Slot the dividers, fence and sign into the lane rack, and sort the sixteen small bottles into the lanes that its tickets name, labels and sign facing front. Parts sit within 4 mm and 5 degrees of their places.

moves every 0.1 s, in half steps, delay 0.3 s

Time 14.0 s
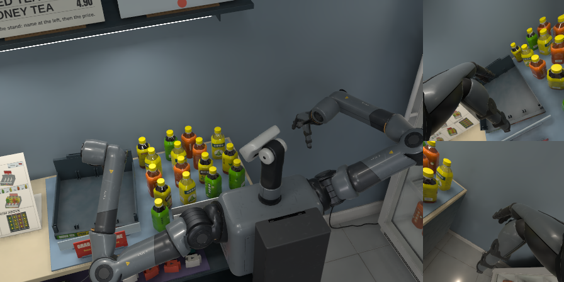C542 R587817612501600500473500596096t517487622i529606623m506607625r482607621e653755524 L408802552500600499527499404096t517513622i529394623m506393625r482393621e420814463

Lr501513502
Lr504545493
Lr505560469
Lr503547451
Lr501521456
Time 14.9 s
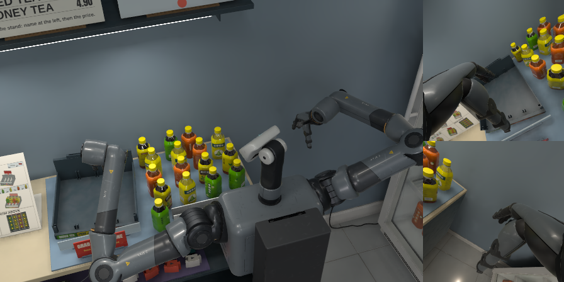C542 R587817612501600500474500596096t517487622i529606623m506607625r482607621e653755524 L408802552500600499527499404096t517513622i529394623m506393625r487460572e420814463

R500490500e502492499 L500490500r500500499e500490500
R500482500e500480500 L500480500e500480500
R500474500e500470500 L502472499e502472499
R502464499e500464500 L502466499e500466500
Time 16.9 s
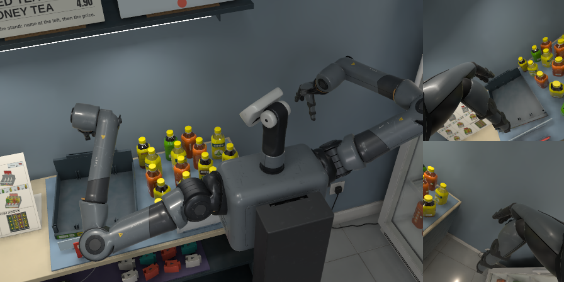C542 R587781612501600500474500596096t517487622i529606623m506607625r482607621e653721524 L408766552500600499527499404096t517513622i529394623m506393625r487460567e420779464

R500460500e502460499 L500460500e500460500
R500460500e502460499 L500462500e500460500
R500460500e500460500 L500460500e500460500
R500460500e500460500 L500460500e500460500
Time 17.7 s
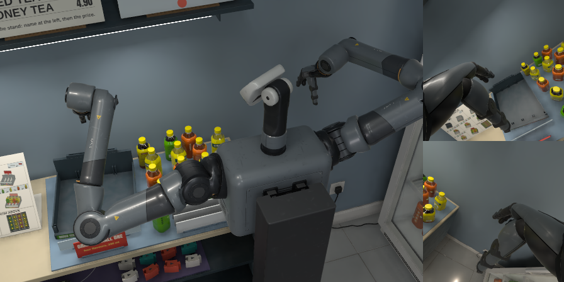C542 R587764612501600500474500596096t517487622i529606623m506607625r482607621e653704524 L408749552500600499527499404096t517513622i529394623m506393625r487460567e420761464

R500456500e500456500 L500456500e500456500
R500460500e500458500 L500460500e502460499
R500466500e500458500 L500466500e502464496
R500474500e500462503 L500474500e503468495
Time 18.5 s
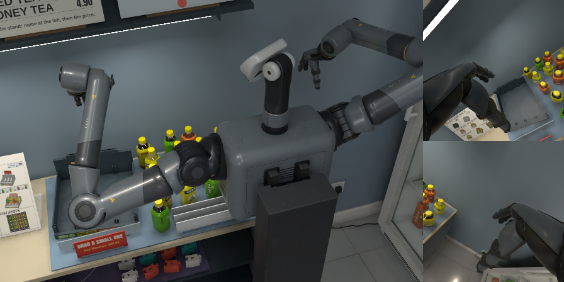C542 R587749612501600500474500596096t517487622i529606623m506607625r482607621e653688524 L408734552500600499527499404096t517513622i529394623m506393625r487460567e420746463

hold
hold
L503516503t500496501i500503501m500504500
L505540512t500491502i499509501m500509500
L510574525t500490501i499511501m500512500
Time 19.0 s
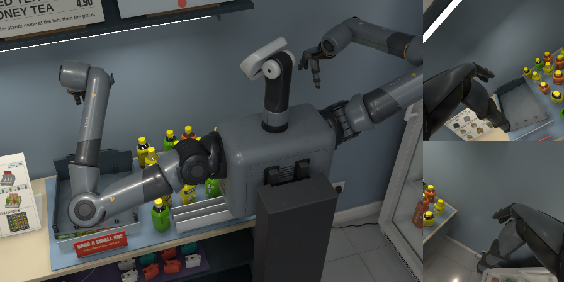C542 R587749612501600500474500596096t517487622i529606623m506607625r482607621e653687524 L408733552500600499527499404096t517513622i529394623m506393625r487460567e420745463

L515604537t500488501i499512500m500512500
L522620549t500488500i499511500m500512500
L533624559503500500500t500489500i499511500m500512500
L542624561t500489500i499511500m500512500
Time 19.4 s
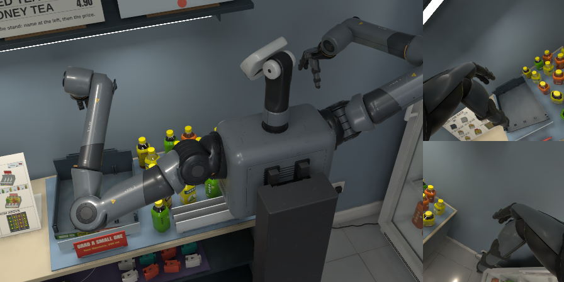C542 R587748612501600500474500596096t517487622i529606623m506607625r482607621e653687524 L410745556500600499527499404082t517503624i528405625m506404625r487460567e423751460

L551624559t500488500i499511500m500512500
L560624551t500490500i499512500m500512500
L567624543t500491500i499512500m500512500
L572624531504500502500t500491500i499511500m500511500
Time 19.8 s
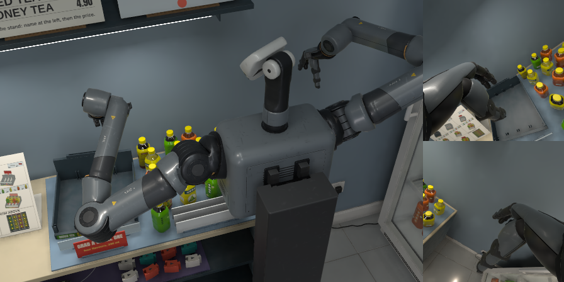C542 R587748612501600500474500596096t517487622i529606623m506607625r482607621e653687524 L416769566501600499527499404057t517491624i527417625m506417625r487460567e425754460

L576618520t500490500i499506500m500505500
L579596508t500499499
L580570499503500500500t501490497i499507498m500507498r500500498
L579538492t500497500i500501500m500502500r500500501
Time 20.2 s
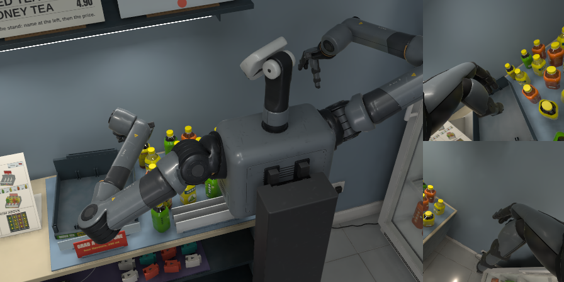C542 R587749612501600500474500596096t517487622i529606623m506607625r482607621e653687524 L432799576500600500527500404027t517477624i525434625m506434625r487460567e427762464

L578514488503500500500t500494499i500503499m500502499r500500499
L577506483t499503501i500497501m500498501r500500501
L577512480502500499500t499501501
L576524479
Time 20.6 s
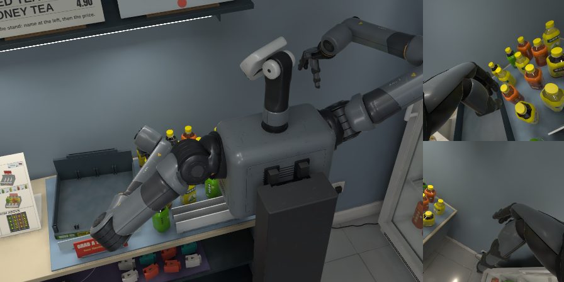C542 R587749612501600500474500596096t517487622i529606623m506607625r482607621e653687524 L447811576499600501527501404015t518470622i525438624m506438624r487460566e432769464

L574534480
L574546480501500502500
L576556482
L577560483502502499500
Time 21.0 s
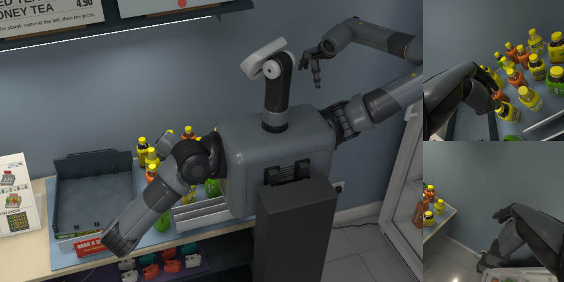C542 R587749612501600500474500596096t517487622i529606623m506607625r482607621e653687524 L464814572499600503527503404018t516471624i525436625m506436625r487460567e437776464

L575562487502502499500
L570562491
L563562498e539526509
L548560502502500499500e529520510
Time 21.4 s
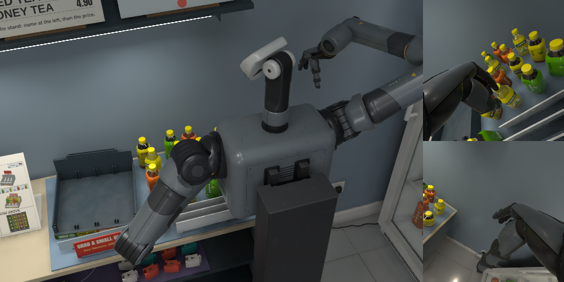C542 R587748612501600500474500596096t517487622i529606623m506607625r482607621e653687524 L482827567499600504527504404018t516471624i525436625m506436625r487460567e449785463

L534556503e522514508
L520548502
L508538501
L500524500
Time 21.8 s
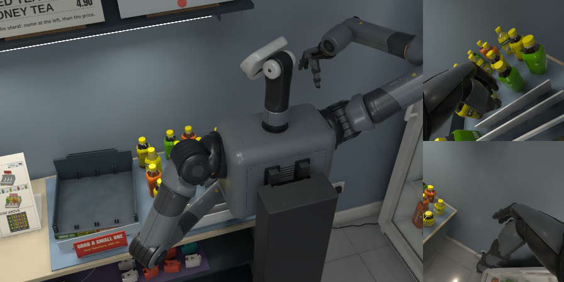C542 R587748612501600500474500596096t517487622i529606623m506607625r482607621e653687524 L494839567499600504527504404018t516471624i525436625m506436625r487460567e455789464

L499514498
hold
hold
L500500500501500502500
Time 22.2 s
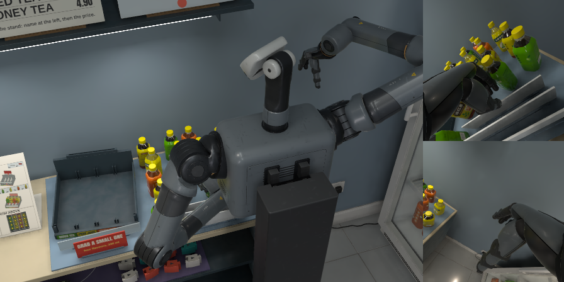C542 R587749612501600500474500596096t517487622i529606623m506607625r482607621e653687524 L496847567499600504527504404018t516471624i525436625m506436625r487460567e457790465

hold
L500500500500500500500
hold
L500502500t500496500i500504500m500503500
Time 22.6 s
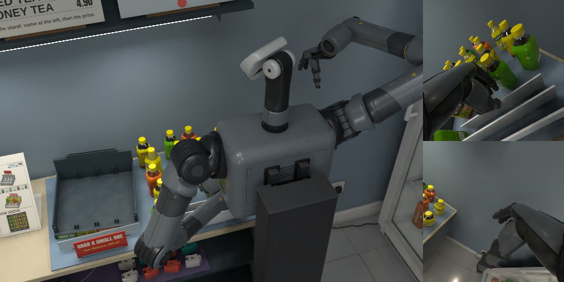C542 R587749612501600500474500596096t517487622i529606623m506607625r482607621e653687524 L496848567499600505527505404018t516471624i525436625m506436625r487460567e458790465

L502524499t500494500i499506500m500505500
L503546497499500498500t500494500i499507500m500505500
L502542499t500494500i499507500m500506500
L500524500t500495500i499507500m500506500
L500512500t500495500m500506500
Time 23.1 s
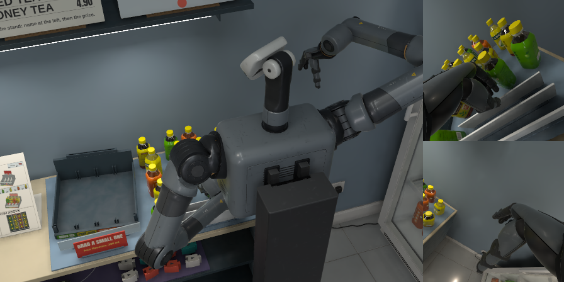C542 R587748612501600500474500596096t517487622i529606623m506607625r482607621e653687524 L497852567499600504527505404010t516466624i525440625m506440625r487460567e458791465

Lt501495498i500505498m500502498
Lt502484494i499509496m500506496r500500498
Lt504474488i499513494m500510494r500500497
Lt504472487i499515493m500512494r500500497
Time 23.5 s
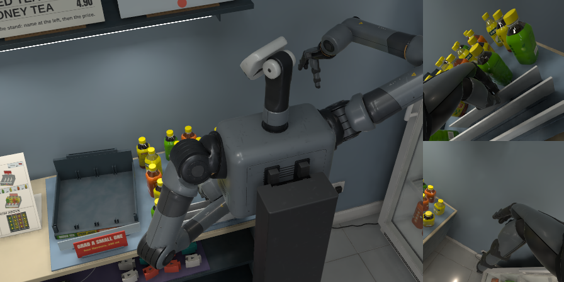C542 R587748612501600500474500596096t517487622i529606623m506607625r482607621e653687524 L497856567499600504527504404001t516463625i524446626m506446625r487460567e459791465

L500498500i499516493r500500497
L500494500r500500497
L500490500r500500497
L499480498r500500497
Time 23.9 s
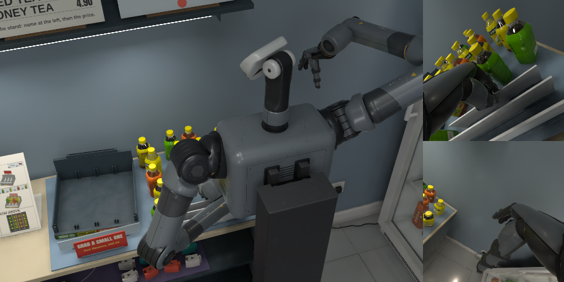C542 R587749612501600500474500596096t517487622i529606623m506607625r482607621e653687524 L497857567499600504527504404000t516460623i524446625m506446624r487460563e459791465

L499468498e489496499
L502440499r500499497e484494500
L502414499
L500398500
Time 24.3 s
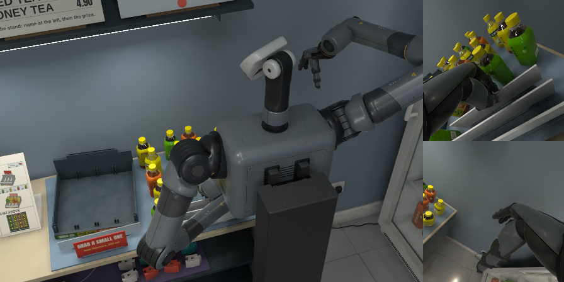C542 R587749612501600500474500596096t517487622i529606623m506607625r482607621e653687524 L497852567499600504527504404000t516460623i524446625m506446624r487460559e458791465

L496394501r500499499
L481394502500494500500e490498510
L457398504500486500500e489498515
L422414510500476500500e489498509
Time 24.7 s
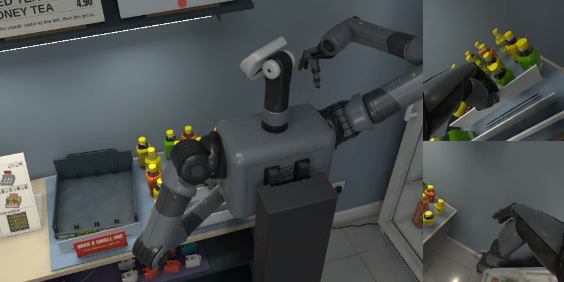C542 R587748612501600500474500596096t517487622i529606623m506607625r482607621e653687524 L496832567499600505527505404000t516460623i524446625m506446624r487459557e456790465

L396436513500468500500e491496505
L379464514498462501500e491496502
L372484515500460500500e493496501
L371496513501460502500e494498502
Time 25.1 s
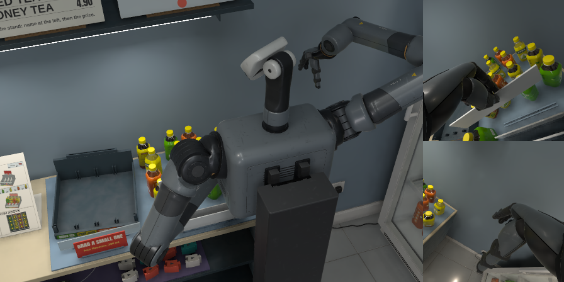C542 R587749612501600500474500596096t517487622i529606623m506607625r482607621e653687524 L485815568499600505539505408000t516460623i524446625m506446624r487458557e454789466

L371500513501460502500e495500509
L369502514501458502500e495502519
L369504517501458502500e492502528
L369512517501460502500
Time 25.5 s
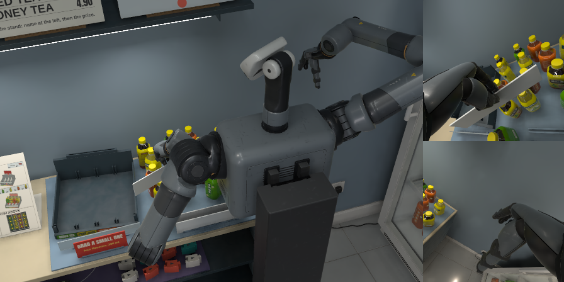C542 R587749612501600500474500596096t517487622i529606623m506607625r482607621e653687524 L457812571498600504564504423000t516460623i524446625m506446624r487458557e453788466

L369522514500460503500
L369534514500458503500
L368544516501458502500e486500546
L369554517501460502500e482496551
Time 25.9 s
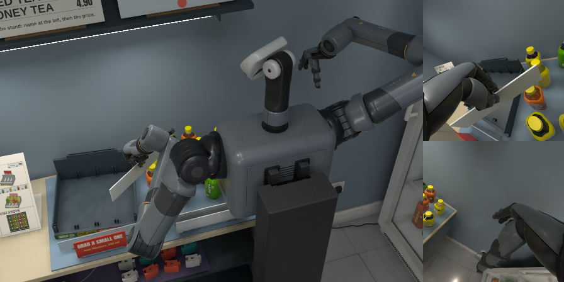C542 R587748612501600500474500596096t517487622i529606623m506607625r482607621e653687524 L429814574497600503584504445000t516460623i524446625m506446624r487458557e451789471

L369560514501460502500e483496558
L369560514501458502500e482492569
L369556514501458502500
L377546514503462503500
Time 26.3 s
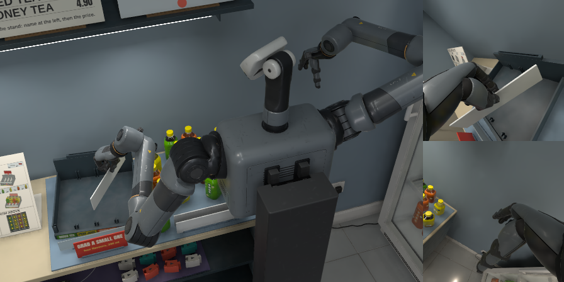C542 R587748612501600500474500596096t517487622i529606623m506607625r482607621e653687524 L398825577496600502597504476000t516460623i524446625m506446624r487458557e447789484

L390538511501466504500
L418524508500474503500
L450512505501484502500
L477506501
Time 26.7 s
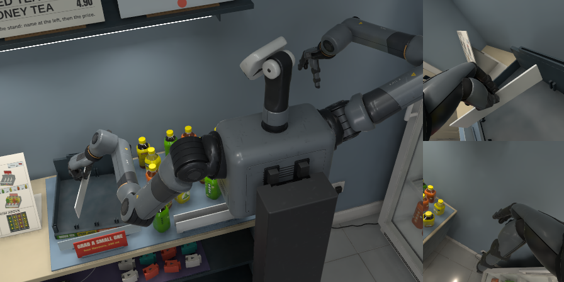C542 R587748612501600500474500596096t517487622i529606623m506607625r482607621e653687524 L375835580496600501600504502000t516460623i524446625m506446624r487458557e444786497

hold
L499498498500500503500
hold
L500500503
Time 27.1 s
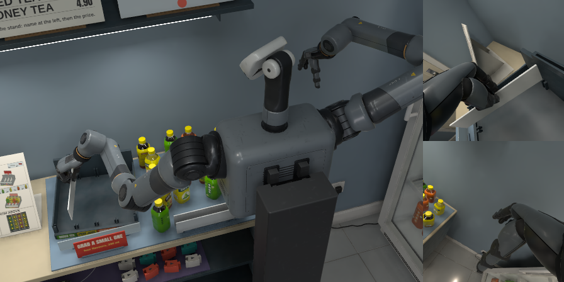C542 R587749612501600500474500596096t517487622i529606623m506607625r482607621e653687524 L365838580495600501599505512000t516460623i524446625m506446624r487458557e442782508

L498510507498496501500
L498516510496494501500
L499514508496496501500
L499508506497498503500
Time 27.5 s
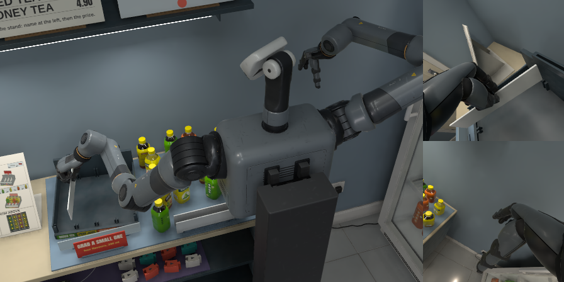C542 R587748612501600500474500596096t517487622i529606623m506607625r482607621e653687524 L365838581494600500599506512000t516460623i524446625m506446624r487458557e442782508

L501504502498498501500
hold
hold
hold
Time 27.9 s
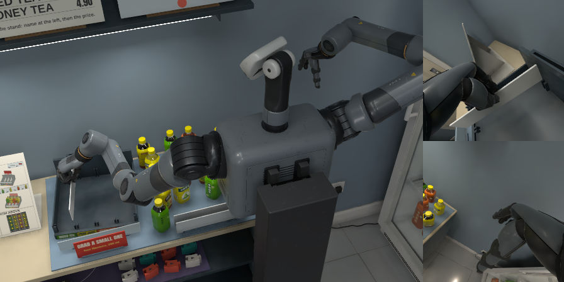C542 R587749612501600500474500596096t517487622i529606623m506607625r482607621e653687524 L365841582493600497599507515000t516460623i524446625m506446624r487458557e442780513

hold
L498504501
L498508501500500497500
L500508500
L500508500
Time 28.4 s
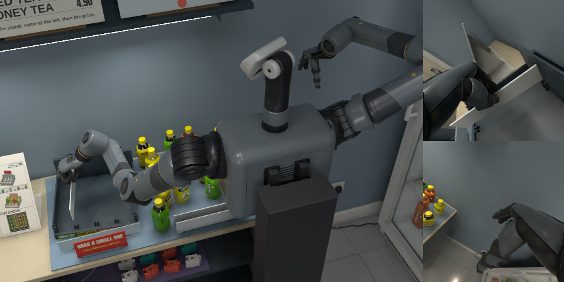C542 R587748612501600500474500596096t517487622i529606623m506607625r482607621e653687524 L365841582493600497599507515000t516460623i524446625m506446624r487458557e442780513

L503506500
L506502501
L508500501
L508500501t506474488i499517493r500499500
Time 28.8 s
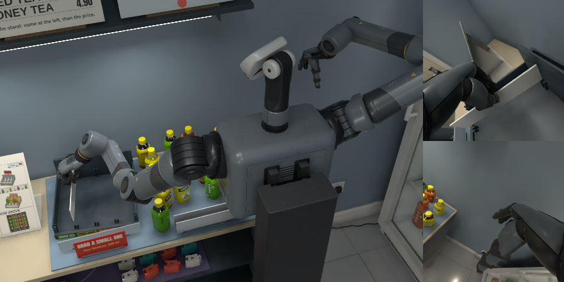C542 R587748612501600500474500596096t517487622i529606623m506607625r482607621e653687524 L365843582494600497599506515000t516460623i524446625m506446624r487458557e443780514

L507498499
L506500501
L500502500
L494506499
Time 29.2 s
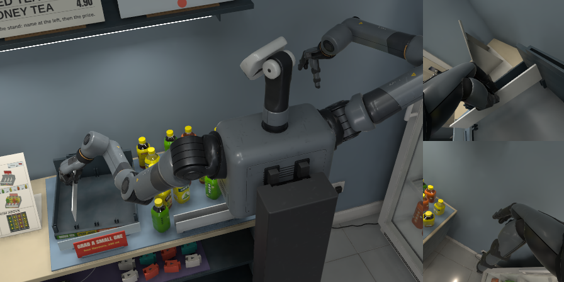C542 R587748612501600500474500596096t517487622i529606623m506607625r482607621e653687524 L366843583494600497599506515000t516460623i524446625m506446624r487458557e443781514

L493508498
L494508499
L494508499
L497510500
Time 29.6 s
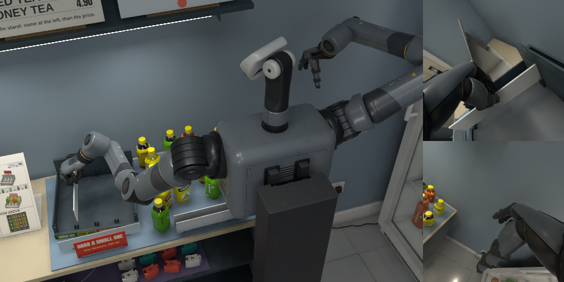C542 R587748612501600500474500596096t517487622i529606623m506607625r482607621e653687524 L366844582494600497599506515000t517461623i524446625m506446624r486457557e443781514

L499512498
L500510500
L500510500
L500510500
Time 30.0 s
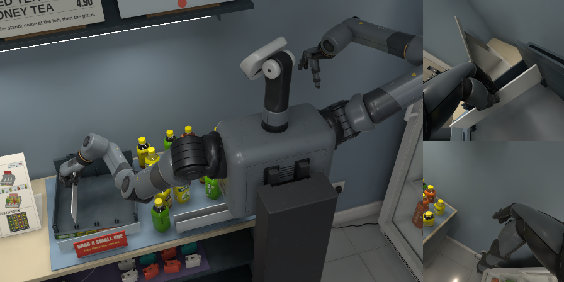C542 R587748612501600500474500596096t517487622i529606623m506607625r482607621e653687524 L365846582494600497599506515000t517461623i524446625m506446624r486457557e443780515

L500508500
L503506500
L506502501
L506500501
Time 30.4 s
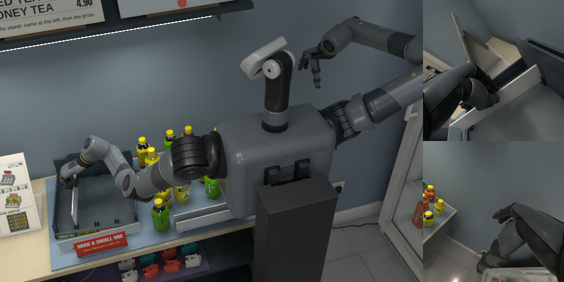C542 R587748612501600500474500596096t517487622i529606623m506607625r482607621e653687524 L365848582494600497599506515000t517461623i524446625m506446624r486457557e444780516

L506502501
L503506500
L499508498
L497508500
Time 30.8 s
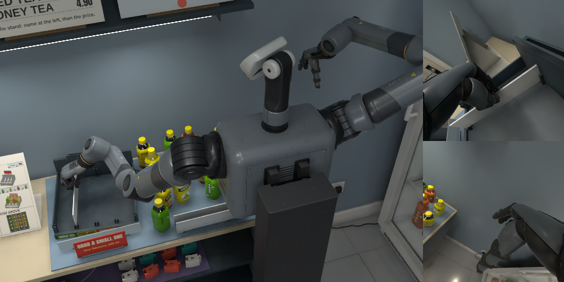C542 R587748612501600500474500596096t517487622i529606623m506607625r482607621e653687524 L366849582494600497599506515000t517461623i524446625m506446624r486457557e444780516

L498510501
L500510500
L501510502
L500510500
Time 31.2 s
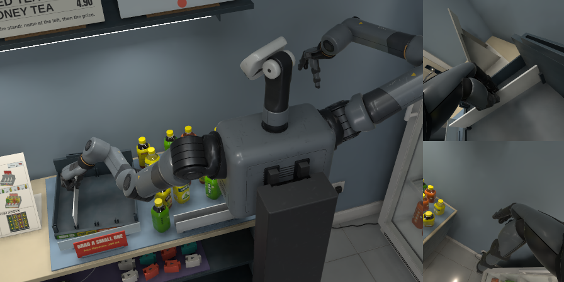C542 R587748612501600500474500596096t517487622i529606623m506607625r482607621e653687524 L366851582494600497599506515000t517461623i524446625m506446624r486457557e444780518

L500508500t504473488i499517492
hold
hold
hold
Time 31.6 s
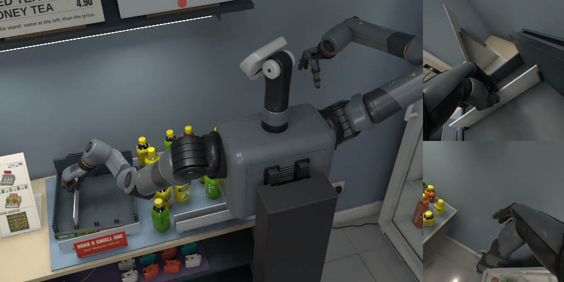C542 R587748612501600500474500596096t517487622i529606623m506607625r482607621e653687524 L366854583494600497599506515000t517461623i524446625m506446624r486457557e445779519

L500504500t504478491i499514494m500509495
L500506500t501491497i500505498m500504498
L500504500t500501500i500499500m500499500
L500500500t500501500i500499500m500499500
L500492500t500502500i500499500m500499500
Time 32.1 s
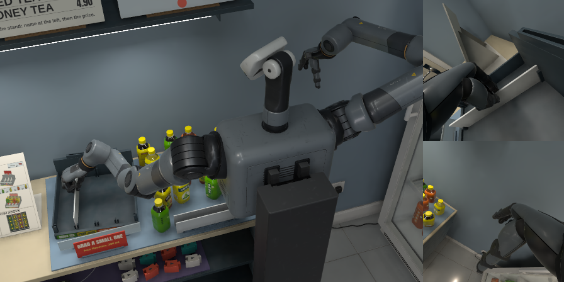C542 R587748612501600500474500596096t517487622i529606623m506607625r482607621e653687524 L366854583494600497599506515000t516461623i524446625m506446624r486457557e445779519

L502478499500502500500t500502500i500498500m500498500
L510452497500504500500t500505500i501494500m500495500r500500501
L529428494500508500500t501508500i501490500m500492500r500501505
L559416487500518500500t501506500i501493499m500494500r500501505e511536426
